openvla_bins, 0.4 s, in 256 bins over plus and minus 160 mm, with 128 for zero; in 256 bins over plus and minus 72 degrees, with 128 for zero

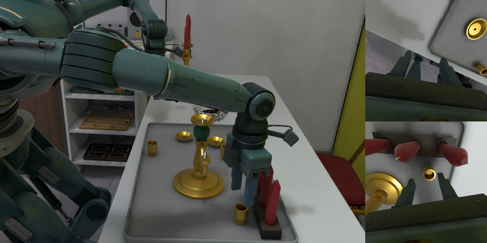R 127 151 737, -3 91 42, 29 41 -86, 48. L -92 -98 1169, -3 91 41, 21 41 -89, 60. Base. Camera 519, 4 -91 -41

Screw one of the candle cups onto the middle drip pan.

128 135 126 128 131 130 112 128 128 128 128 128 128 139 128 128 128
